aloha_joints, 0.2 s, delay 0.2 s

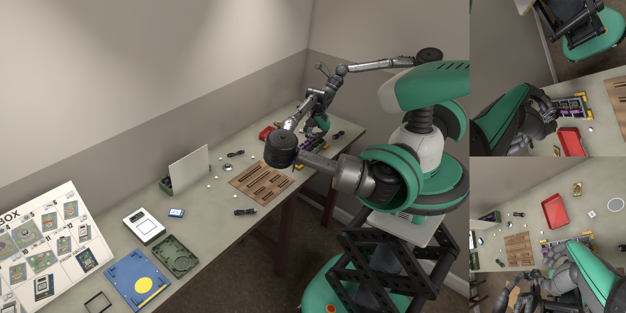R joints -39 123 43 103 145 -54 67, 483 -134 226, -35 85 -38, 59 -11 -80, 26, tips 15 26 124, 24 67 125, 6 68 125, -10 40 66, -21 39 60. L joints 105 28 -87 107 100 -71 -79, 442 -48 193, 59 -11 -80, 73 50 47, 27, tips 15 -25 124, 23 -67 125, 6 -67 125, -10 -43 56, -22 -42 51. Torso joints 224. Base. Camera -127 985 964, 55 -56 -62, -72 -70 0
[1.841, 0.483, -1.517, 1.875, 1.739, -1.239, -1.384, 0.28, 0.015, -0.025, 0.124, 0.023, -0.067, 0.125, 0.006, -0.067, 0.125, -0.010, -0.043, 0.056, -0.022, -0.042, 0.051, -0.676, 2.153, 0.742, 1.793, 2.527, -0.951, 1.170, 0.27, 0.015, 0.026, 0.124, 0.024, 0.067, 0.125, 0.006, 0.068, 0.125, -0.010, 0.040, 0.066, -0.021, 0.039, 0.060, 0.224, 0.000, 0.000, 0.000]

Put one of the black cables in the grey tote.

[1.840, 0.485, -1.517, 1.877, 1.739, -1.238, -1.383, 0.13, 0.016, -0.041, 0.120, 0.023, -0.060, 0.123, 0.006, -0.059, 0.122, -0.010, -0.042, 0.056, -0.022, -0.042, 0.050, -0.680, 2.160, 0.741, 1.803, 2.525, -0.934, 1.177, 0.27, 0.015, 0.026, 0.125, 0.024, 0.067, 0.126, 0.006, 0.068, 0.125, -0.010, 0.040, 0.066, -0.021, 0.039, 0.059, 0.224, 0.000, 0.000, 0.000]
